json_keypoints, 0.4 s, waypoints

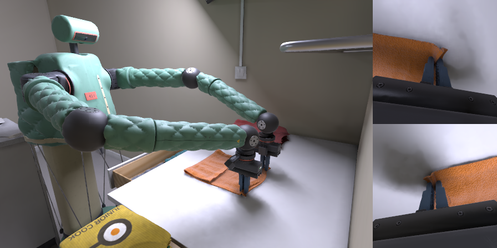R 944 -204 815, 0 0 -100, -93 37 0, 6. L 1023 -15 815, 0 0 -100, 93 -37 0, 6. Base. Camera 966 -914 1285, -31 91 -29, 95 31 -4
{"right": {"points": [944.0, -204.5, 935.2, 956.6, -209.2, 815.3, 932.4, -199.4, 815.2]}, "left": {"points": [1022.6, -14.6, 935.5, 1035.0, -19.7, 815.5, 1010.7, -9.9, 815.5]}, "base": [0.0, 0.0, 0.000]}

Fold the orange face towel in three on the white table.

{"right": {"points": [941.0, -203.3, 931.2, 953.5, -208.0, 811.2, 928.6, -198.0, 811.2]}, "left": {"points": [1019.5, -12.4, 931.4, 1031.8, -17.5, 811.4, 1006.8, -7.5, 811.5]}, "base": [0.1, 0.0, 0.000]}
